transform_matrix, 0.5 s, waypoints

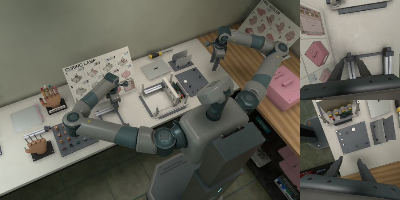R 459 -360 189, 0 0 -100, 90 -44 0, 60. L 551 299 32, -1 0 -100, -100 0 1, 48. Base. Camera -354 589 1464, 49 -30 -82, -47 -88 4
right matrix: 0.437 0.900 0.000 0.459 0.900 -0.437 -0.002 -0.360 -0.002 0.001 -1.000 0.189; gripper: 0.060
left matrix: 0.000 -1.000 -0.005 0.551 -1.000 0.000 0.003 0.299 -0.003 0.005 -1.000 0.032; gripper: 0.048
base: 0.000 0.000 0.000

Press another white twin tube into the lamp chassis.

right matrix: 0.431 0.902 -0.002 0.460 0.902 -0.431 -0.001 -0.361 -0.001 -0.001 -1.000 0.189
left matrix: -0.006 -1.000 -0.002 0.551 -1.000 0.006 0.001 0.299 -0.001 0.002 -1.000 0.024
base: 0.000 0.000 -0.001
